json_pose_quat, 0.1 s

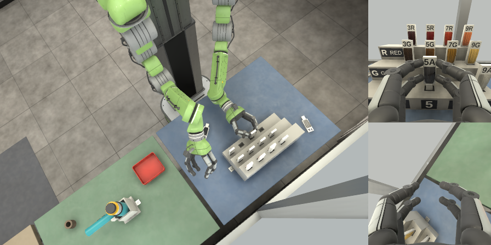R 568 -305 221, 64 -38 -67, -73 -57 -38, 40, tips 19 -28 146, 18 28 146, -18 28 146, -18 -28 146. L 541 -7 94, 100 0 0, 0 -100 -1, 22, tips 19 19 146, 18 -19 146, -18 -19 146, -18 19 146. Base. Camera 743 -358 1257, -35 11 -93, 59 80 -13
{"right": {"position": [0.568, -0.305, 0.221], "rotation": [0.001, -0.785, 0.466, -0.408], "gripper": 0.040, "thumb": [0.019, -0.028, 0.146], "index": [0.018, 0.028, 0.146], "middle": [-0.018, 0.028, 0.146], "ring": [-0.018, -0.028, 0.146]}, "left": {"position": [0.541, -0.007, 0.094], "rotation": [0.006, -0.708, 0.002, -0.706], "gripper": 0.022, "thumb": [0.019, 0.019, 0.146], "index": [0.018, -0.019, 0.146], "middle": [-0.018, -0.019, 0.146], "ring": [-0.018, 0.019, 0.146]}, "base": [0.000, 0.000, 0.000]}

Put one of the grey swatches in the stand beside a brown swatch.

{"right": {"position": [0.568, -0.304, 0.221], "index": [0.018, 0.029, 0.146]}, "left": {"position": [0.541, -0.007, 0.088], "rotation": [0.005, -0.708, 0.002, -0.706], "gripper": 0.007, "thumb": [0.019, 0.002, 0.139], "index": [0.018, 0.006, 0.135], "middle": [-0.018, 0.005, 0.135], "ring": [-0.018, -0.005, 0.135]}}
